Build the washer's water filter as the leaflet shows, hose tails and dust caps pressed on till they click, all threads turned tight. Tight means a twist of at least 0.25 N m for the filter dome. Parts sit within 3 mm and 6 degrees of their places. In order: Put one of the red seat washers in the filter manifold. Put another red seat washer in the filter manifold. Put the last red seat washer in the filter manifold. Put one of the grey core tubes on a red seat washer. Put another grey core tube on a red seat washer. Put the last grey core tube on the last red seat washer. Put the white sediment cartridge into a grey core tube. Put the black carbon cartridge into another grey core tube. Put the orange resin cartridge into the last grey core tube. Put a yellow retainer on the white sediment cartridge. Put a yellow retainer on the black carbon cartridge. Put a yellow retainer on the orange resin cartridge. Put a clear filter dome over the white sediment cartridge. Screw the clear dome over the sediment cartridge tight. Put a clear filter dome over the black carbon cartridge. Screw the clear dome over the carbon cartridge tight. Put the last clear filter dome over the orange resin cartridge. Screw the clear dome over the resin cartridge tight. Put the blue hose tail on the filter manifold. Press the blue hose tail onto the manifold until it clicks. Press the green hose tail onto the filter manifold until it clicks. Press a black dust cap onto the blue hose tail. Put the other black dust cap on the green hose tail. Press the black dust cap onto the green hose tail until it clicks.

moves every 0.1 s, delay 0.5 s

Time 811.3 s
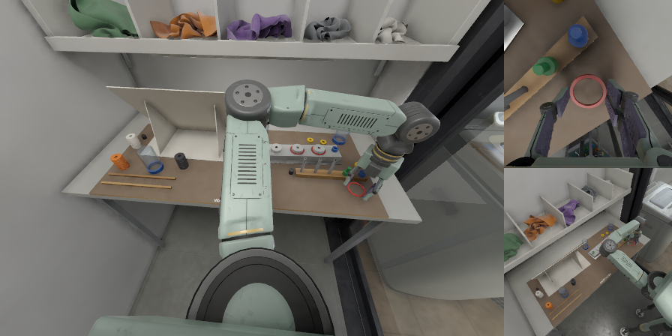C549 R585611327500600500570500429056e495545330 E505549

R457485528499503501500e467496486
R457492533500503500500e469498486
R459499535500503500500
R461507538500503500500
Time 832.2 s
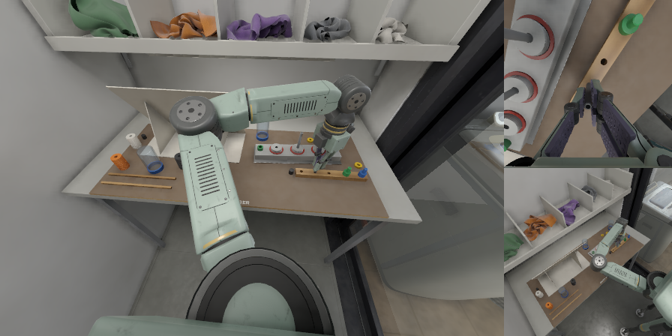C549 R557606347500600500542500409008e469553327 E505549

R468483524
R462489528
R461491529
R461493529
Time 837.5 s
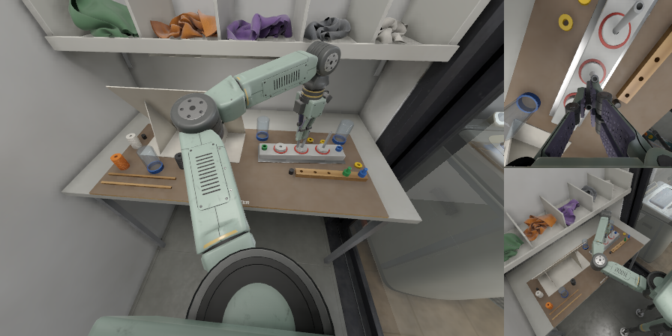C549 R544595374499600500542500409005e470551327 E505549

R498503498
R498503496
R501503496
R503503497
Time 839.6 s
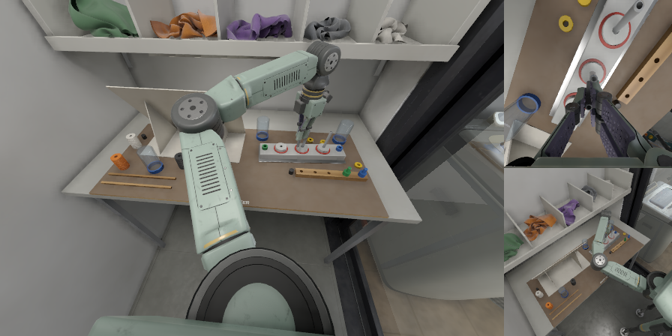C549 R544595375499600500542500409005e470551327 E505549

R477499498
R477500498
R478500498
R481500499
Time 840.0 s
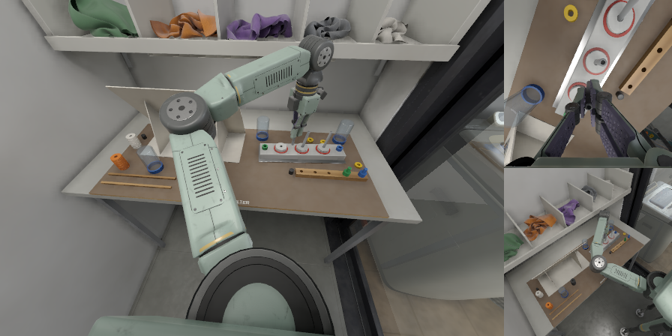C549 R537592374499600500542500409005e465550325 E505549

R485500499
R492500499
hold
R500500500
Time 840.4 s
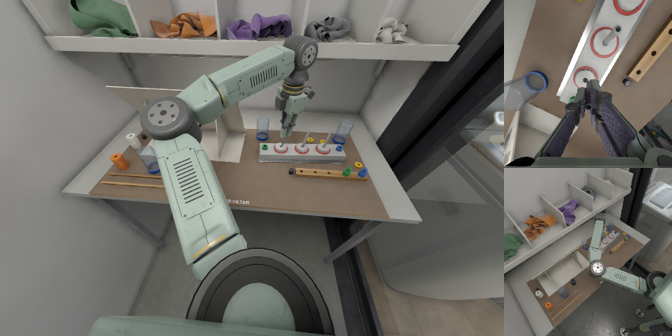C549 R528591374500600500542500409005e457550321 E505549

hold
hold
R507501503
R515502505
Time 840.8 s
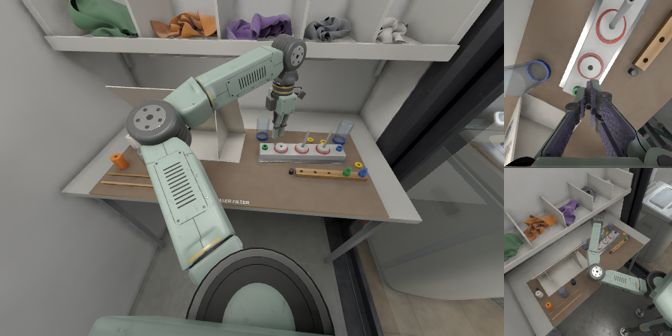C549 R521591373500600500542500409005e452550318 E505549

R517506505501500500500
R514510505
R508511503
R503510501
R500510500
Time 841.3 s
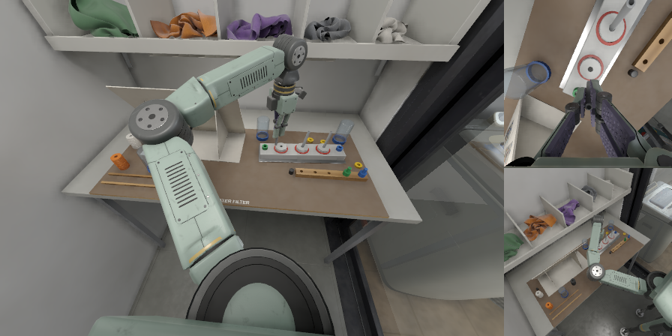C549 R523592374499600500542500409005e453550319 E505549

R499510500
R500507500
R500502500
hold
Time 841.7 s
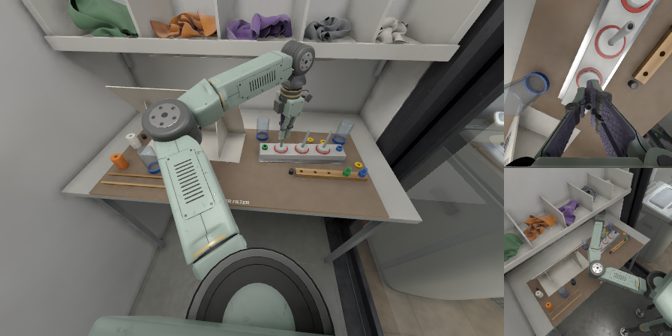C549 R528595375499600501542501409005e458552322 E505549

hold
R500501500500500500518
hold
hold
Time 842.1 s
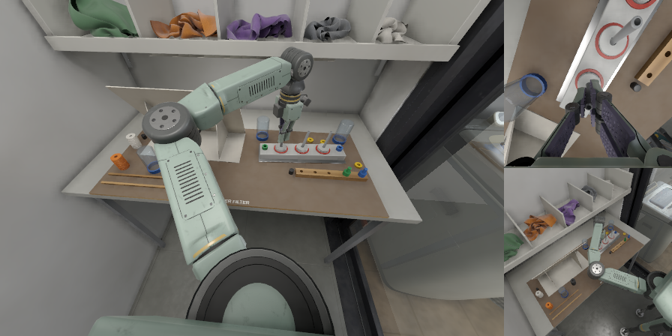C549 R528599376499600501542501409005e457553322 E505549

R500501500
hold
hold
hold
hold
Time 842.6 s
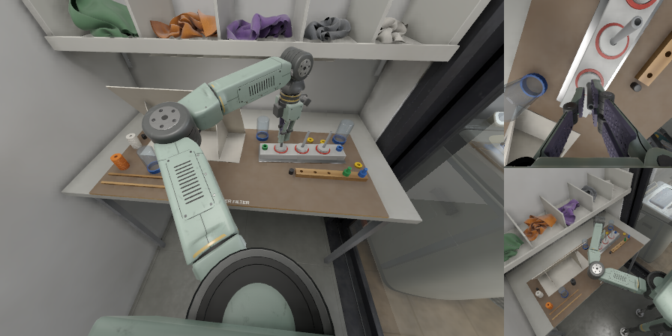C549 R528598376499600501542501409014e457553322 E505549

R500501499500500500522
hold
R500500500
hold
hold
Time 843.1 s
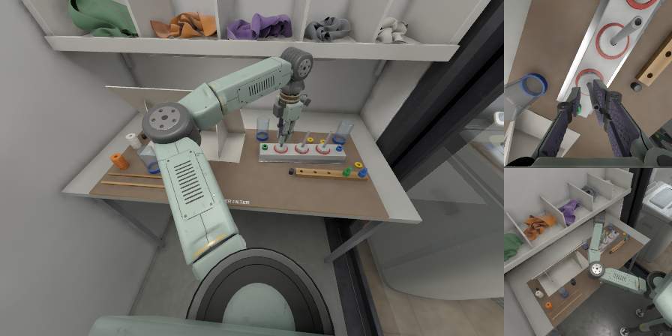C549 R528598376499600501542501409023e457553322 E505549

hold
hold
hold
hold
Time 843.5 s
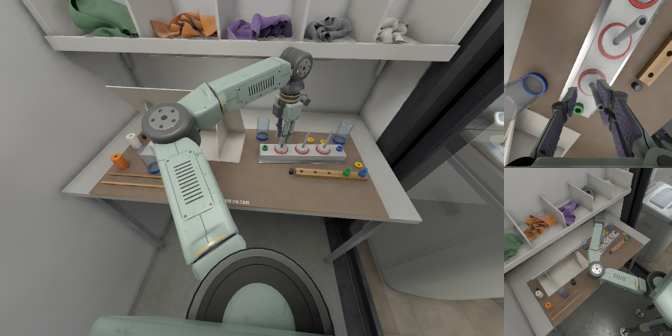C549 R527598376499600501543501410038e457553322 E505549

R502492500500500500478
R502483500
R501471500
R502464500500499499500
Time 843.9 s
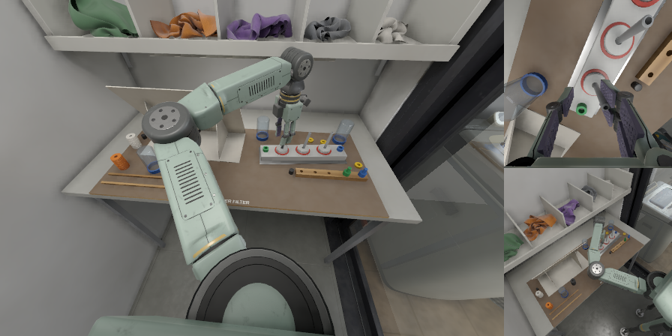C549 R527598376499600501542501409045e457553322 E505549

R506470499500494499500
R510482498500489500513
R514491498500485500500
R516497498500483500500
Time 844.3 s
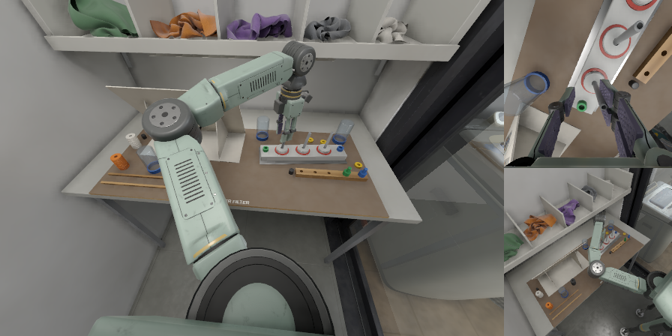C549 R528594375498600501542502409037e458551322 E505549

R517500498500482500500
R517500498500481500500
R517500498500481500500
R517499497500482500500
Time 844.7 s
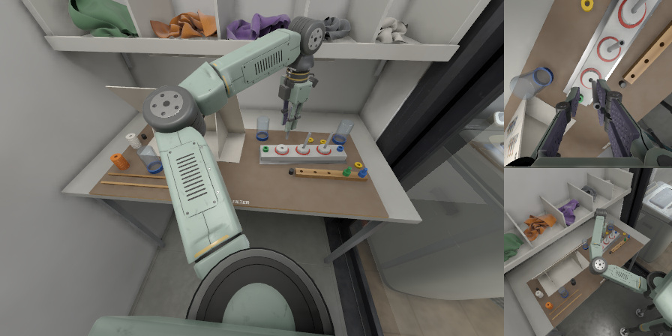C549 R531583375499600501552501415029e461545321 E505549

R517499497500483499500
R517499498500482499500e512499504
R517500498500482500500
R517500498500483500500
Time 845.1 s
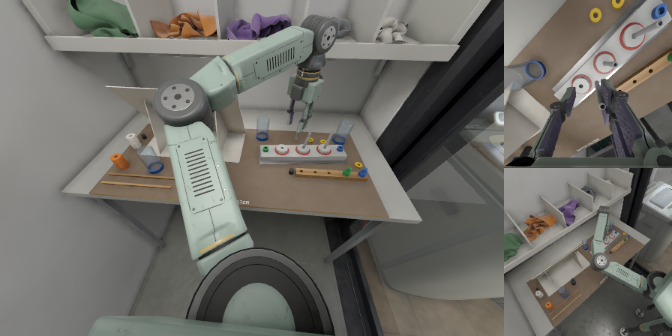C549 R538582374499600501574501432038e466543323 E505549

R517500498500483500500
R517501498500482499500
R518501498500482499500
R517500499500482500500
